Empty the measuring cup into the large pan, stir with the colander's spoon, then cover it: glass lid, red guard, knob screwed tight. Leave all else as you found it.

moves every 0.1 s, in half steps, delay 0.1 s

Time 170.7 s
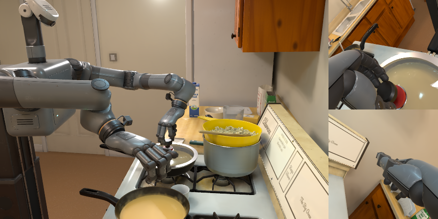C516 R492584399532591472568458440000t566595579i527581604m506585610r484579605e379527396 L500613527500600501555499584039t516481624i526425625m506426624r486457556e456563606

L500500503497398500500r500501501
L498502501499400498500t500501500i500501500r500501505
L497502500499402498500i500501500r500503506e457514542
L497500500499404498500m500499500r500502507e460544524
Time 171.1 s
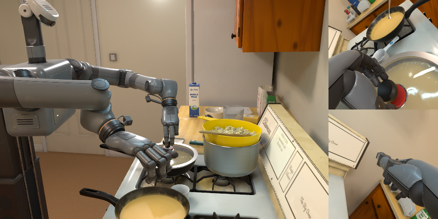C516 R492584399531591472568458440000t566595579i527581604m506585610r484579605e379527396 L500613528500600501480499598044t517484624i526423625m506424624r487458559e446563622

L499500498499400498500r500501505
L499502498499398498500r500500504
L500502500500396500500
L499502498500396500500
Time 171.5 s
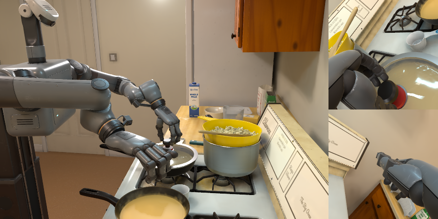C516 R492584399531591472568458440000t566595579i527581604m506585610r484579605e379527396 L500613528499600500418499557044t517484624i526423625m506423624r487460565e440573624

L499502498502410499500r500500501
L500500500503428497500
L500500500502458499500
L500500500502484499500
